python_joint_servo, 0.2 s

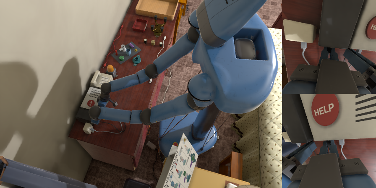R joints -27 44 47 10 -72 38, 666 122 47, 23 30 -93, -17 -92 -34, 13. L joints 2 37 63 10 -92 -11, 679 196 48, 14 -16 -98, -18 -97 14, 13. Torso joints 630. Base. Camera 277 753 1470, 8 -49 -87, -99 -11 -3
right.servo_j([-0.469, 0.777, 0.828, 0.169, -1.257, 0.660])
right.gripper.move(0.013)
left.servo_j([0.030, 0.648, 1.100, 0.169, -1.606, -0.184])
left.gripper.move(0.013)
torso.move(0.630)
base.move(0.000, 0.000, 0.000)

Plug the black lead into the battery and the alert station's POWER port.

right.servo_j([-0.456, 0.828, 0.720, 0.173, -1.192, 0.634])
right.gripper.move(0.000)
left.servo_j([0.027, 0.692, 1.012, 0.168, -1.550, -0.190])
left.gripper.move(0.000)
base.move(-0.001, 0.000, 0.001)
